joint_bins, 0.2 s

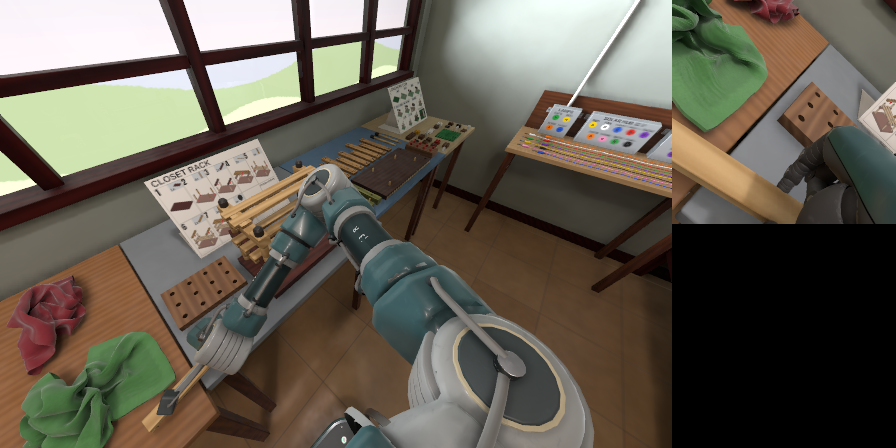R joints 84 23 -122 118 22 -67 107, 448 38 59, 6 2 -100, 96 26 6, 14, tips 15 27 124, 15 67 125, 7 45 63, -10 41 57, -22 41 52. Torso joints 724. Base. Camera 114 -58 669, 53 -48 -70, -67 -74 0

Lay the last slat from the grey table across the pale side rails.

147 133 137 142 149 122 121 0 128 128 128 128 128 128 128 128 128 128 128 128 128 128 128 128 128 128 128
